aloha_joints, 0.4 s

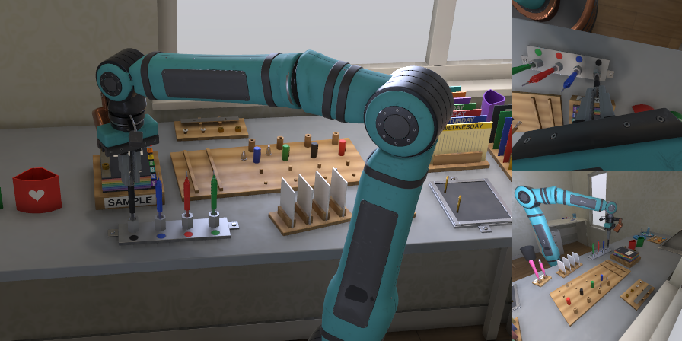R joints -73 -12 114 0 78 31, 197 446 136, 0 -1 -100, -66 75 0, 10. Camera -1189 -23 1047, 84 13 -52, 17 -98 3
[-1.274, -0.210, 1.991, 0.001, 1.368, 0.549, 0.09]

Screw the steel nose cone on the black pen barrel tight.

[-1.276, -0.209, 1.991, -0.006, 1.369, 1.573, 0.00]
